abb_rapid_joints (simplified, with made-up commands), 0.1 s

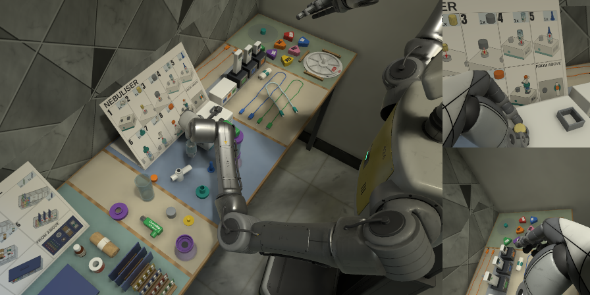R joints 57 128 -33 137 -95 82 -15, 412 -453 1305, 78 5 -63, -21 -92 -33, 104, tips 9 -10 133, 25 112 135, 7 113 135, -11 113 131. L joints 49 8 -53 79 32 -51 65, 678 -190 931, -14 -54 -83, -97 26 -1, 5, tips 16 -35 134, 17 -63 136, 7 -48 68, -11 -47 60. Torso joints 802. Base. Camera 331 572 1915, 19 -56 -81, -94 -35 2
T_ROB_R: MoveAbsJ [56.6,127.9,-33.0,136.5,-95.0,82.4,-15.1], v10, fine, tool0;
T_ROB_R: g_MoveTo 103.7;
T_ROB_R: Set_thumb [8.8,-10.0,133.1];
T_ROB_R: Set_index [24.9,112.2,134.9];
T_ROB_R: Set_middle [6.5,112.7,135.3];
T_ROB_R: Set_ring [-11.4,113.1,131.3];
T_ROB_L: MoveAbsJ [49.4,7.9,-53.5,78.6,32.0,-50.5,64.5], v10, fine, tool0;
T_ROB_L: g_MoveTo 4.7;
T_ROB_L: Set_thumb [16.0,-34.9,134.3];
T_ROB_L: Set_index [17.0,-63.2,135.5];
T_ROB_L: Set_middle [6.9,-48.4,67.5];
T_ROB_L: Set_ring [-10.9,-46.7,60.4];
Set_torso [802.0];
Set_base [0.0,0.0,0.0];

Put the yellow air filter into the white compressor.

T_ROB_R: MoveAbsJ [56.6,127.9,-32.9,136.5,-95.0,82.4,-15.1], v10, fine, tool0;
T_ROB_L: MoveAbsJ [49.4,7.8,-53.5,78.6,32.0,-50.6,64.6], v10, fine, tool0;
T_ROB_L: g_MoveTo 0.0;
T_ROB_L: Set_thumb [17.0,-39.8,133.3];
T_ROB_L: Set_index [18.0,-59.1,134.5];
T_ROB_L: Set_middle [6.8,-48.3,67.4];
T_ROB_L: Set_ring [-10.9,-46.8,60.4];
Set_base [-0.1,0.0,0.0];
